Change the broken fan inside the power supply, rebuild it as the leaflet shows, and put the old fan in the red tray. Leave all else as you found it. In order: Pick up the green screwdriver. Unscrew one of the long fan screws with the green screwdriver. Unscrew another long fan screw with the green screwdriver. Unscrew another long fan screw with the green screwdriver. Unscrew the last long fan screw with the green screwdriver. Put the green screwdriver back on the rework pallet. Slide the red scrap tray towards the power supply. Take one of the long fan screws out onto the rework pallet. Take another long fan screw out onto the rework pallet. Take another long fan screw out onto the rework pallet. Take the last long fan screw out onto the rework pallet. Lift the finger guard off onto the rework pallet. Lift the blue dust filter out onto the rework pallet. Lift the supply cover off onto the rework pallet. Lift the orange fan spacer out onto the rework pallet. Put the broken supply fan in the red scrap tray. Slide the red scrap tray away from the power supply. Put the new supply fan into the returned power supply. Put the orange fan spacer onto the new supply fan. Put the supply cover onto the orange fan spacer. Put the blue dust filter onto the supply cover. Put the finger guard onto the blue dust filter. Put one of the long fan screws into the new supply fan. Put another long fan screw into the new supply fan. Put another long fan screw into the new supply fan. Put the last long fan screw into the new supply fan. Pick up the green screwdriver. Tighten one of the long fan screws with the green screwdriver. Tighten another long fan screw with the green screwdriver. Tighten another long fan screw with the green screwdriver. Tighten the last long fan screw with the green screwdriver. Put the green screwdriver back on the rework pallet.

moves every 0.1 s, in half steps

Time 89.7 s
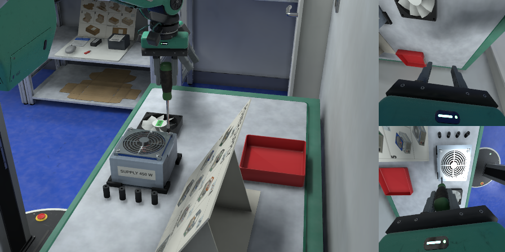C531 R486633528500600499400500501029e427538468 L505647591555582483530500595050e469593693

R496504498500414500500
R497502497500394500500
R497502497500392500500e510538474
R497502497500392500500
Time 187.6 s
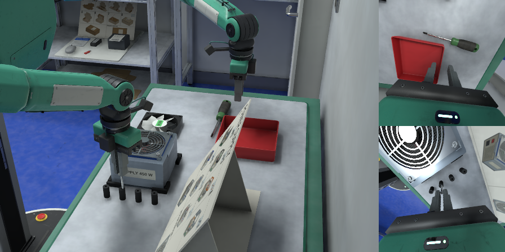C531 R459673489500600500581500442008e402580425 L538666574500600500522500598030e486598652

hold
hold
R497498501
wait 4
R498498504
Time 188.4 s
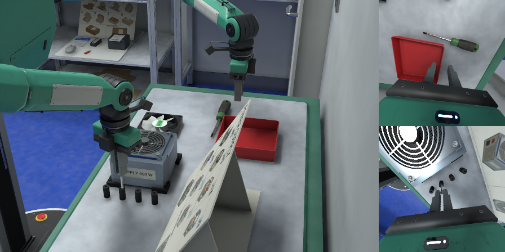C531 R458673489500600500581500442008e402580425 L538666574500600500522500598030e485598652

hold
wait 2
R497498503
R493498501
R493500501
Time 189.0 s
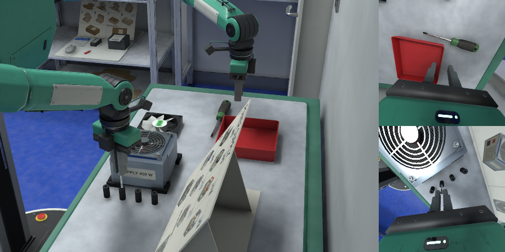C531 R458673489500600500581500442008e402580425 L538666574500600500522500598030e486598652

R496502500
R497502501
R497502501
R499498502
hold
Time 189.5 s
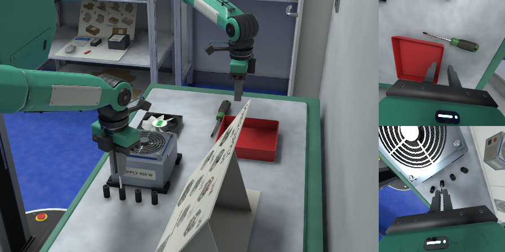C531 R458673489500600500581500442008e402580425 L538666574500600500522500598030e486598652

hold
R497498501
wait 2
R497496501
R497492501
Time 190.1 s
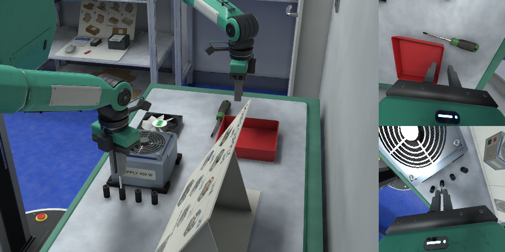C531 R457673489500600500581500442008e402580425 L538666574500600500522500598030e486598652

R499492502
R499494502
hold
R497500501
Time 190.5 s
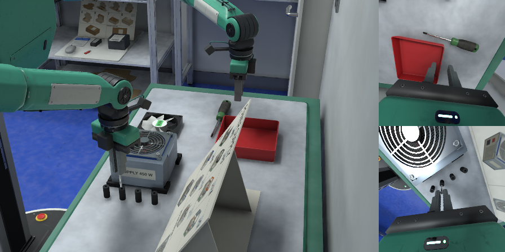C531 R458672489500600500581500442008e401580425 L538666574500600500522500598030e485598652

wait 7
R499498502
R499500502
hold
R499502502
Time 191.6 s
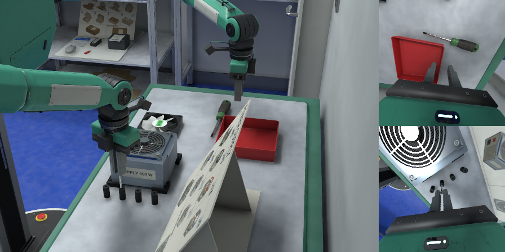C531 R458673489500600500581500442008e402580425 L538666574500600500522500598030e486598652

R499504502
R499504502
R497504501
R497502501
